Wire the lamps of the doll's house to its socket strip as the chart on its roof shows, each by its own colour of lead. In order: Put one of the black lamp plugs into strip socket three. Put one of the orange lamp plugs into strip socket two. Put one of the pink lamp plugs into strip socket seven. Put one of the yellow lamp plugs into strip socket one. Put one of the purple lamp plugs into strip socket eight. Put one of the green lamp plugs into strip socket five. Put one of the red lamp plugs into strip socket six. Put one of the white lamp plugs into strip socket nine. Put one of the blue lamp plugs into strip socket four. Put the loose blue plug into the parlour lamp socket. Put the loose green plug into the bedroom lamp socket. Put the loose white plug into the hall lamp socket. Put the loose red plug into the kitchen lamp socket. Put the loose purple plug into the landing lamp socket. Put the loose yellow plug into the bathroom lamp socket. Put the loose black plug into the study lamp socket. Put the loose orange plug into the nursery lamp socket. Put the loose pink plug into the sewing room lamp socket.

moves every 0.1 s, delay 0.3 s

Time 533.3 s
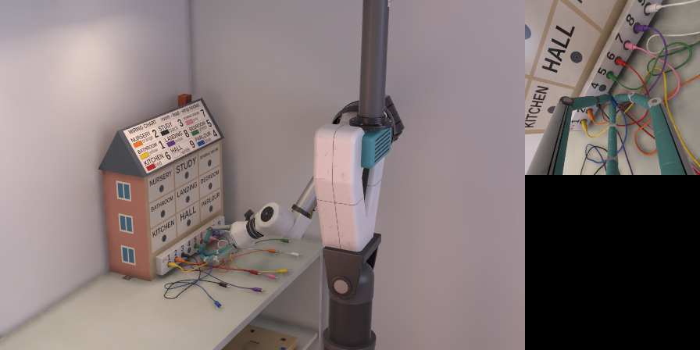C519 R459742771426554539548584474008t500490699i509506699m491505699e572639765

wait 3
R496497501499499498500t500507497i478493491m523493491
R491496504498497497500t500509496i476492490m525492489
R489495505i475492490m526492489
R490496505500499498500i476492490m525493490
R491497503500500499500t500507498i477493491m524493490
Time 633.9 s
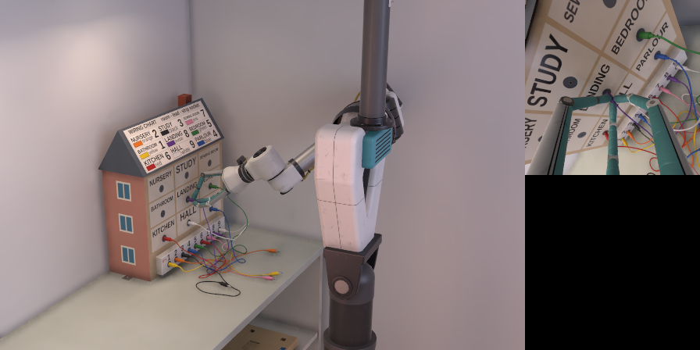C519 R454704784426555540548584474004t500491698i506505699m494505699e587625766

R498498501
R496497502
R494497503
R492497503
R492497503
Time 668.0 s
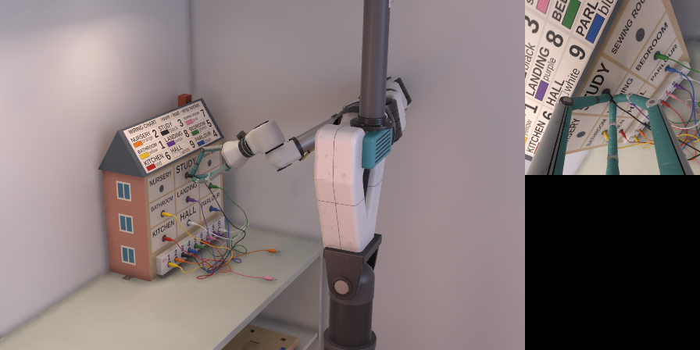C519 R454684784426554540548584475005t500490698i506504699m493505699e594620765

Ri481488491
hold
R498498500
R497498500
R496497501
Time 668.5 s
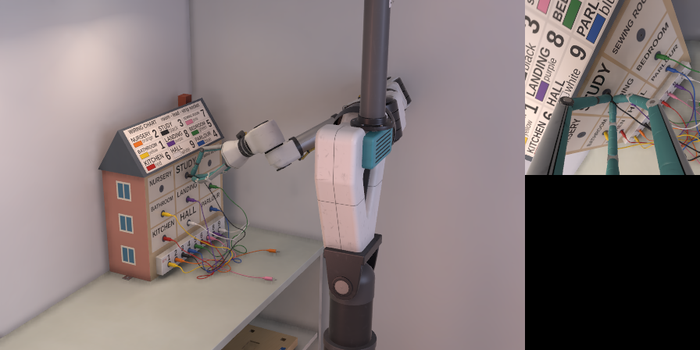C519 R454684784426554540548584475004t500491698i506504699m494505699e593620766

R494497502
R493497503
R492497503e495496502
R491497504e495497501
hold
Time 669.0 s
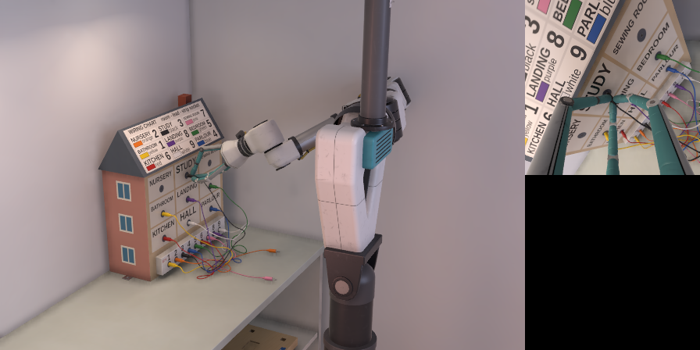C519 R453684784426555540548584474004t500491698i505505699m494505699e593620766

R497498500
R500499498
R501499498
hold
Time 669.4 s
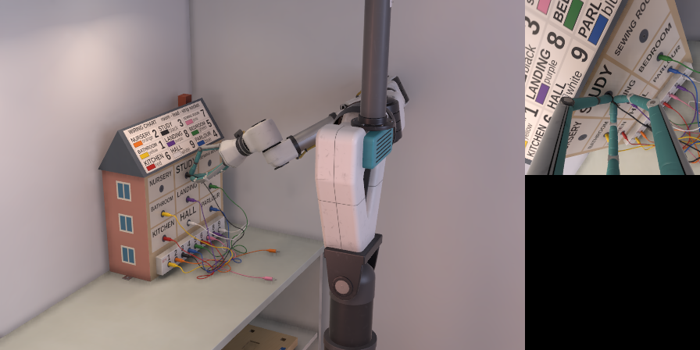C519 R452684785426555540548584474004t500492697i506506699m494506699e591619766

hold
hold
hold
Rt500511496i483489492m518489492
Rt500504499i493495496m508494496
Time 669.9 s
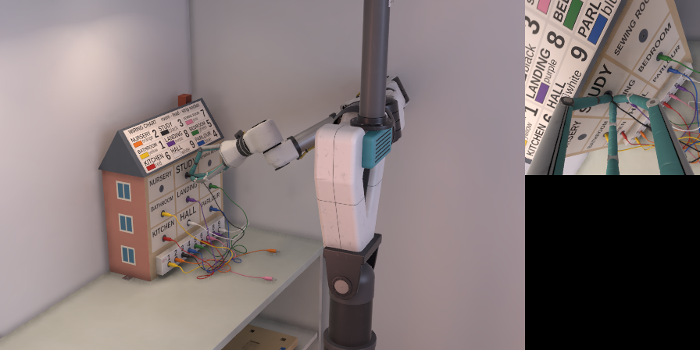C519 R452684784426554540548584475003t500491698i506505699m493505699e592619766

Rt500496501i504501500m497501500
Rt500493502i508503501m493503501
Rt500493501i508503501m492503500
hold
Rt500499500i501501500m498501500
Rt500501500m501500500
R505498496
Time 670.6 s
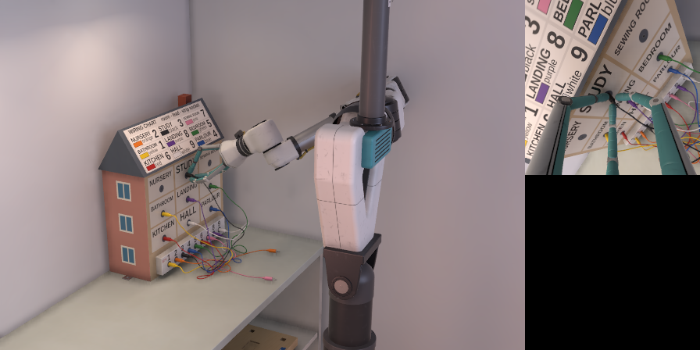C519 R452684785426554540548584475017t500484700i513507699m487507700e592619766

R513497493
R525499489499501500500
R538504488497502500500
R543510489489507500500
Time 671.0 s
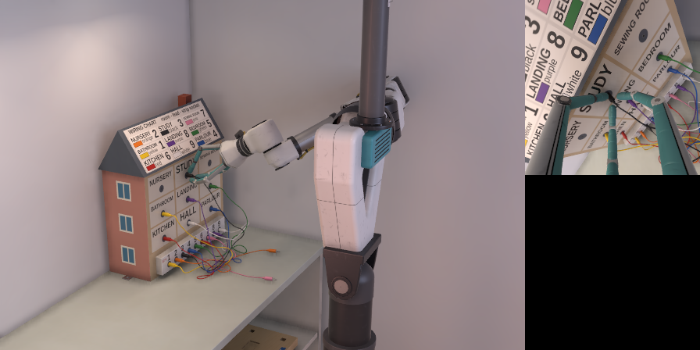C519 R453684784426554540548584475020t500484699i514508699m486508699e592619766

R541514493478515500500
R533516497468523499500
R526516500464528498500
R522516501463532497500
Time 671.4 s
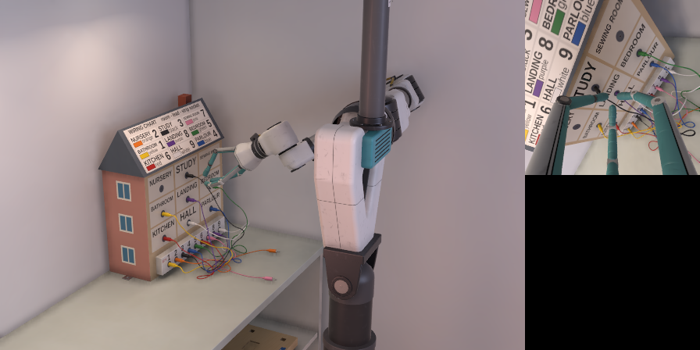C519 R466687781428557539546582465019t500484699i514508699m486508699e602618763

R520517502464534496500
R519518503466536495500
R518519504468538494500
R518520504471540493500
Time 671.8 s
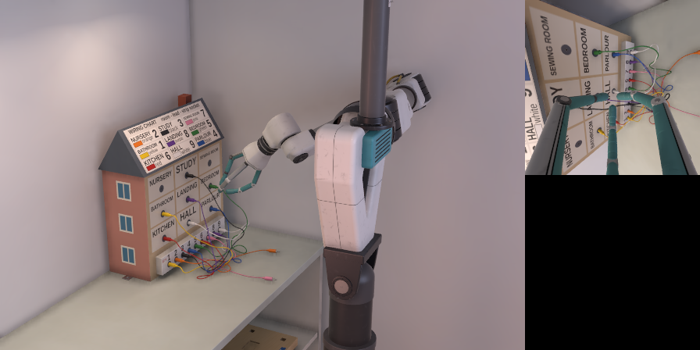C519 R476694781442574533527556421019t500484699i514508699m486508699e606617761

R518521505473541492500
R517522505475542491500
R516523506478543490500
R515523506480544489500e472500508
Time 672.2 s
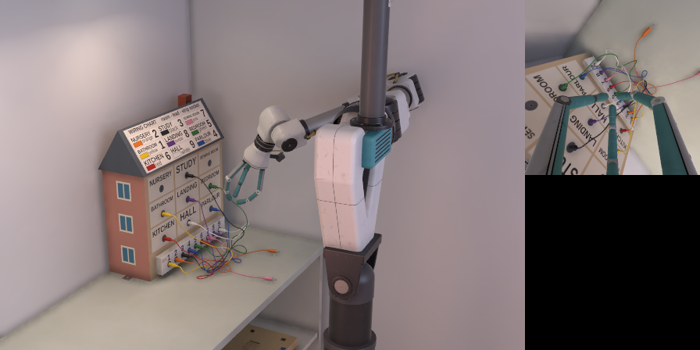C519 R484702782461589524486520403019t500484699i514508699m486508699e602617763

R515524507483545488500e468500508
R515523508486545486500
R514524508488546485500
R513524508491546484500
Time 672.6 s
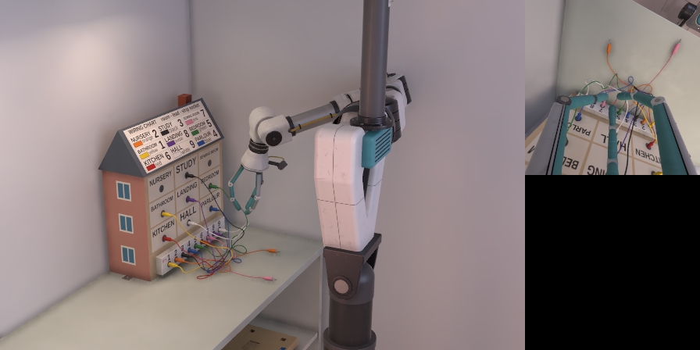C519 R491712784482597513438499421019t500484699i514508699m486508699e594617765

R512524508493546483500
R511524508496546481500
R511525508498546480500e451510500
R511526507501542481500
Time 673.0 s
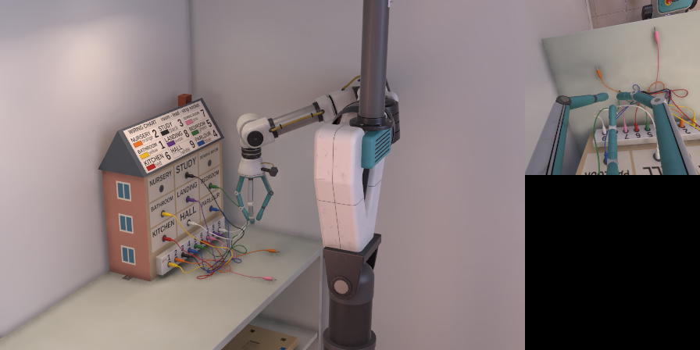C519 R497721787504600502406505467019t500484699i514508699m486508699e582618768

R511526508503534484500
R511524506503523488500
R511522505502512493500
R508516504
